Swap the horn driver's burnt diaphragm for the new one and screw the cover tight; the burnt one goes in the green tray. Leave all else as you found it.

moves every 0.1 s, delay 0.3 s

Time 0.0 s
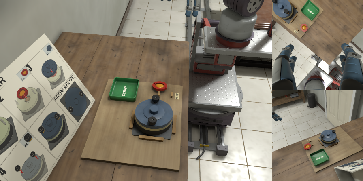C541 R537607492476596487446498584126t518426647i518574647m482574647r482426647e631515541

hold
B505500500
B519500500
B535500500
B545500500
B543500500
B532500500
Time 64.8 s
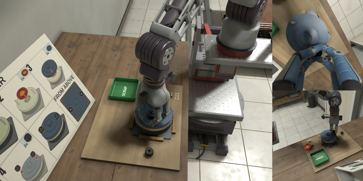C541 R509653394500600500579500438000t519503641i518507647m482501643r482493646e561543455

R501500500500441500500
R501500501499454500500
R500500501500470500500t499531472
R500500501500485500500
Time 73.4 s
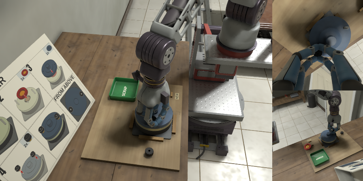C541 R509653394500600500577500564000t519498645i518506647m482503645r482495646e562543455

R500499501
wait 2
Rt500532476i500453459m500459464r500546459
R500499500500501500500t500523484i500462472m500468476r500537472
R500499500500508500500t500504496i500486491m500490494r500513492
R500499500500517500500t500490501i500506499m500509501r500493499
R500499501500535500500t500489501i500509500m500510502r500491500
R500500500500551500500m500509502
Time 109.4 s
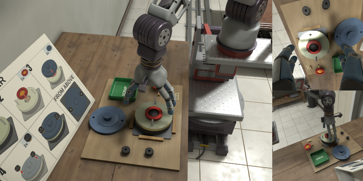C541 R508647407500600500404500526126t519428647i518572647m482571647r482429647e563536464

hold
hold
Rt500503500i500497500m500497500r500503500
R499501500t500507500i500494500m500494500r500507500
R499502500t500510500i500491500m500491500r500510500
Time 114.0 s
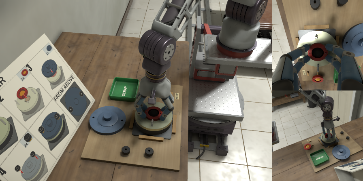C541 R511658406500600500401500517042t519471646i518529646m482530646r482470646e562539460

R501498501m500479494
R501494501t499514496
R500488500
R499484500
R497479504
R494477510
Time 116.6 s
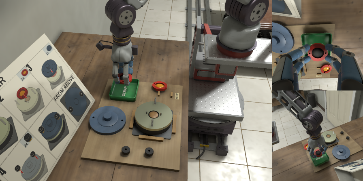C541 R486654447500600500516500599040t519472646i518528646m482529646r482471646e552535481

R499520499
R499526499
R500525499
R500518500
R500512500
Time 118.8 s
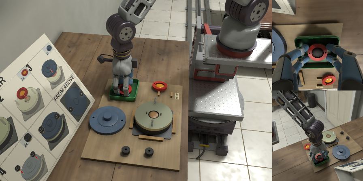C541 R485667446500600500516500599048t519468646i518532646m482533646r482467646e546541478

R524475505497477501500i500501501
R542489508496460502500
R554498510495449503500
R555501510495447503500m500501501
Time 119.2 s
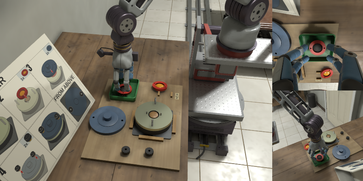C541 R487658446500600499512501599051t519466646i518533646m482534646r482467646e551536480

R549502510495452503500
R541502508496460503500
R529502506497472503500
R518501503499482502500
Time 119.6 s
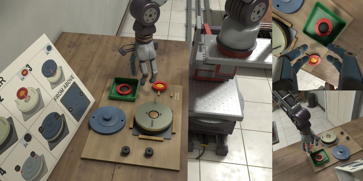C541 R506656449498600493450505586052t519466646i518534647m482534646r482467646e564526486

R509501502500491500500
R503500500500497500500
hold
hold
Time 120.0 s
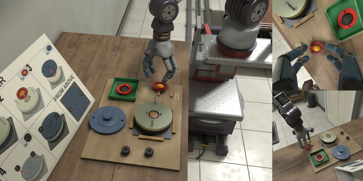C541 R519657452498599488418505557052t519466646i518534647m482535647r482467646e572522489

R499507501499501499500t500498501i500502500m500501500r500497501
R499514501498501499500t500495501i500504500m500503500r500495501
R500521500
R501523499r500497500
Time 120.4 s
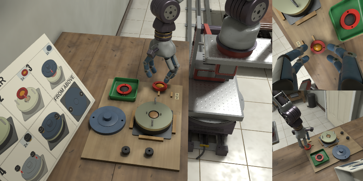C541 R520657452498599488416505555052t519466646i518534647m482535647r482466646e572522489

R500520498
R500514498
hold
R500503500
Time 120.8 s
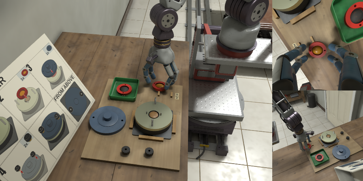C541 R520665451499599486417507555060t519462647i518538647m482537647r482462647e566525487

hold
R500500500
Rt500502500i500498500m500498500r500502500
Rt500505500i500495500m500494500r500505500
Rt500509500i500491500m500491500r500509500
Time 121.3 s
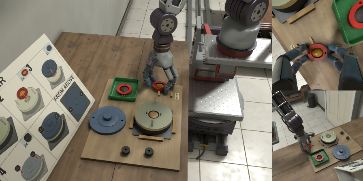C541 R520668451499599486417507555060t519462647i518538647m482538647r482461647e564527485

R500501500i500495500m500495500r500511500
Rt500506500i500495500m500494500r500505500
Rt500502500i500498500m500498500
Rt500506498i500491498m500490498r500509498
Rt500512496i500483495m500481495r500518495
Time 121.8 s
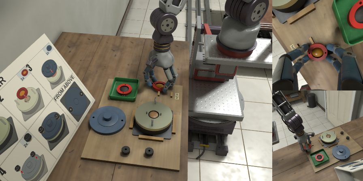C541 R520668451499599486417507555046t519469647i518531647m482531647r482469647e564527485

Rt499516495i500477493m500475492r500524492
Rr500522493
Rm500477493
Ri500479494
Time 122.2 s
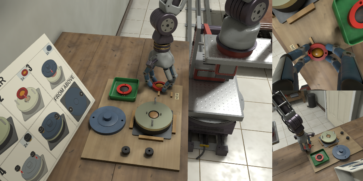C541 R520668451499599486417507555041t519472646i518529646m482530647r482471647e564527485

R500499500t500514496
R500495500
R500488501
R500479501
R499470500
R498461495500498500500
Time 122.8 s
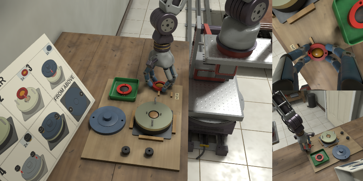C541 R520667451499599486417507555040t519472646i518528646m482529646r482471646e564527485

R497457487501495500500
R494470469503490501500
R491488453505486501500
R490500443506483501500
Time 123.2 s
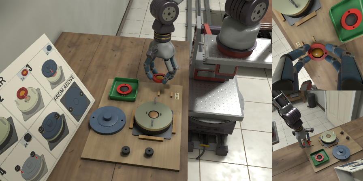C541 R520656451499599486416507554040t519472646i518528646m482529646r482471646e572522490

R490501443506482501500
R491502447505483500500
R492502453504486500500
R494501466503490500500
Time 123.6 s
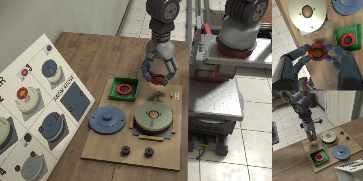C541 R516648434499600492408502539040t519472646i518528646m482529646r482471646e572524482

R496500478502493500500
hold
R499500497
hold
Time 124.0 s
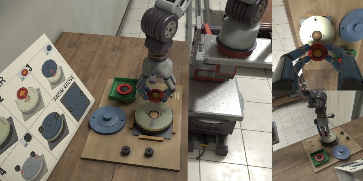C541 R513648415500600499402500520040t519472646i518528646m482529646r482471646e567532469

hold
R499501495
R499503490
R498507484
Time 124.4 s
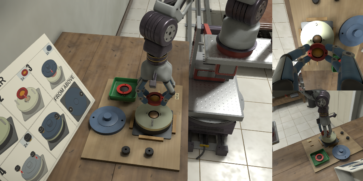C541 R512648413500600500401500517040t519472646i518528646m482529646r482471646e566533468

R498511482
R498516487500499500500
R499517495
R499514500
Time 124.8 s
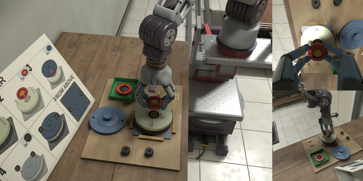C541 R511650408500600500401500517040t519472646i518528646m482529646r482471646e565534465

R500510500
R500507500
R501506500
R500505500
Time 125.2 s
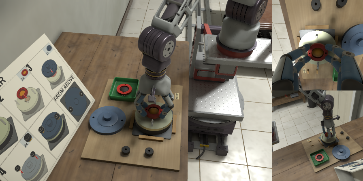C541 R511656406500600500401500516040t519472646i518528646m482529646r482471646e562538461

R500505500
hold
hold
Rt499511497i500485496m500483495r500516495
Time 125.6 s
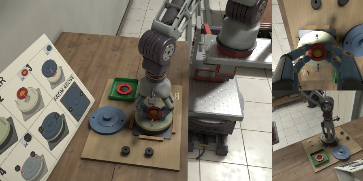C541 R511658406500600500401500516040t519472646i518528646m482529646r482471646e562539460

Rt500504499i500495499m500494499r500506499
Rt500499500i500501500m500500501r500500501
Rm500501500r500500501
Ri500501500m500501500r500499500
Rt500499500m500501500
Rt500497500i500503500m500503500r500497500
Rt500493500i500508500m500508500r500493500
R500499500t499490500i500513501m500513501r500488500
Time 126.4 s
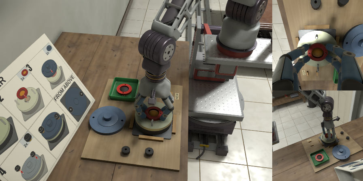C541 R511658406500600500401500516044t519470646i518530646m482530646r482470646e562539460

R500493500t499489500i500518500m500518500r500483500
R500484500500501500500t499489500i500518500m500518500r500484500
R497477500500504500500t500489500i500512500m500511500r500489500
R485480501500517500500t500489500i500508500m500508500r500491500
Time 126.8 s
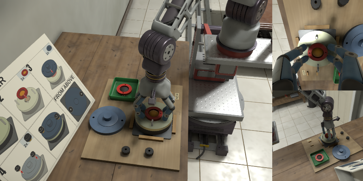C541 R511658406500600500401500516061t519462646i518538646m482539646r482462646e562539460

R472488502500531500500t500489500i500507500m500507500r500492500
R464496502500541500500t500489500i500509500m500509500r500490500
R462500502501545500500t500489500i500511500m500511500r500489500
R460502502501546500500t500489500i500512500m500512500r500488500
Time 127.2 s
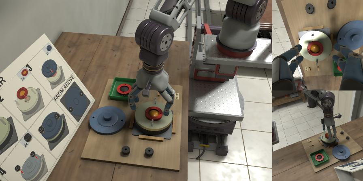C541 R507650406500600500405500531089t518448647i518553646m482553647r482447646e563537463

R460502502500546500500t500489500i500511500m500512500r500489500
R461502502500546501500t500491500i500510500m500509500r500491500
R462502502500545501500m500505500
R466502502500540500500
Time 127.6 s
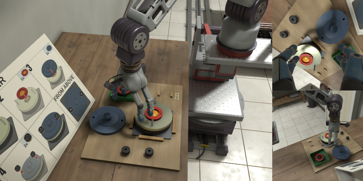C541 R491650407501600500442500582117t518434647i518567647m482567647r482433647e554543462

R472501502500533500500t500499500
R481501501500522500500
R488501500500514501500
hold
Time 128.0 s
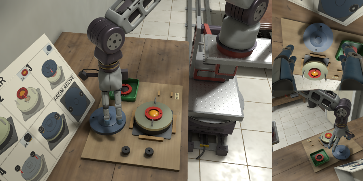C541 R476650409501600500499500600126t518426647i518575646m482574646r482426647e545551461

hold
R500500500500500500500
hold
hold
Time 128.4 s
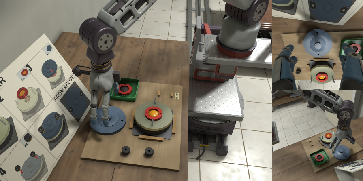C541 R472651409500600500516500599126t518426647i518574647m482574647r482426647e542554461

R500505500
R500511500
R500522501
R500530501
R500532501
R500528500
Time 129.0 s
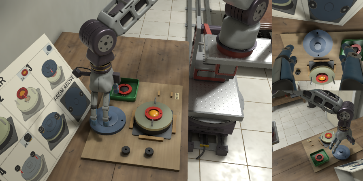C541 R472653409500600500516500599126t518426647i518574647m482574647r482426647e542555461

R500521500
R500514500
R500507500
hold
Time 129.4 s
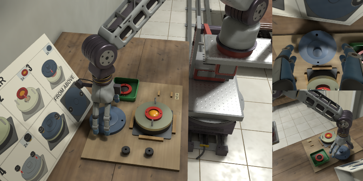C541 R472665409500600500516500599126t518426647i518574647m482574647r482426647e539560459

hold
hold
hold
Rt500502500i500498500m500498500r500502500
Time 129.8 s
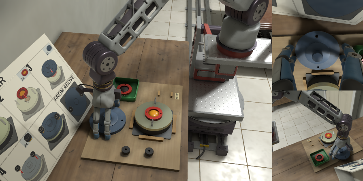C541 R472669409500600500516500599126t518426647i518574647m482574647r482426647e538562458

R501500500t500506500i500494500m500495500r500505500
Rt500509500i500491500m500492500r500508500
Rt500510500i500490500m500490500r500510500
Rt500503501i500497501m500496501r500504501
Rt500508503i500485504m500485504r500515504
Rt500518504i500470504m500470504r500530504
Rt500525503i500461502m500461502r500538502
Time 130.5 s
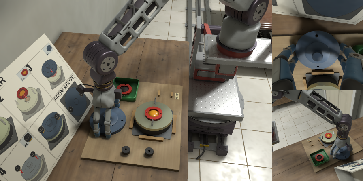C541 R472668409500600500516500599116t518434647i518566647m482566647r482434647e538561458

hold
Rr500538501
hold
R500500500
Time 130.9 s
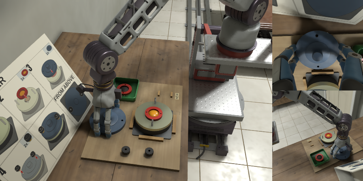C541 R472668409500600500516501599112t519436648i518564648m482564648r482436648e538561458

R500496500
R500489500
R500478500
R500468500
R502458500500497500500
R508455500501490500500
R523468502500474500500
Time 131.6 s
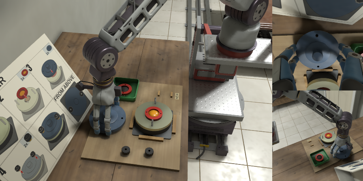C541 R472664409500600500516500599112t519436648i518564648m482564648r482436648e539559459

R538487504500458499500
R546498505500449499500
R547500505500447500500
R547499505500447500500
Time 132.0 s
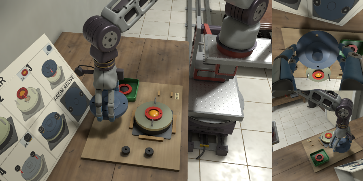C541 R476648409500600500499500600112t519436648i518564648m482564648r482436648e545551462

R546499505500448500500
R542500505500452499500
R536500504500459499500
R525500503500471499500
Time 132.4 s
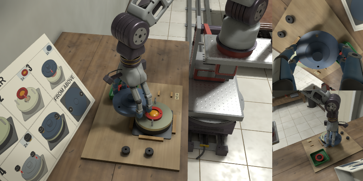C541 R495648411500600500432500574112t519436648i518564648m482564648r482436648e557540465

R516499502500482500500
R507500501500492500500
R502499500
R500500500500500499500
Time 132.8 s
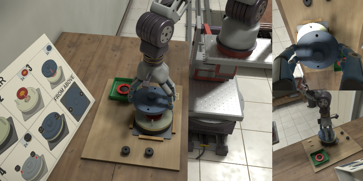C541 R510648412500600500403500524112t519436648i518564648m482564648r482436648e565534467

hold
hold
R499500494
R498501488
